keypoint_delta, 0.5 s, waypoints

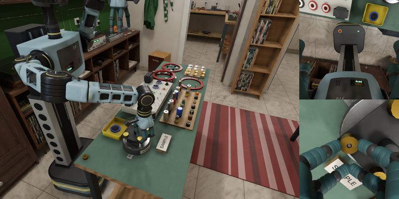R -10 578 557, 0 100 0, -51 0 86, 17, tips 18 -16 130, 19 17 130, -19 6 127, -19 -5 127. L -129 170 851, 0 100 0, -19 0 -98, 112, tips 19 66 131, 19 -66 131, -19 -66 131, -19 66 131. Base. Camera 680, 2 56 83, 100 -3 0

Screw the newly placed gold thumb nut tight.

R496499477465499515537500484t500501500i500501500m500500499r500501500 L499500500501500501501500501 B500500500
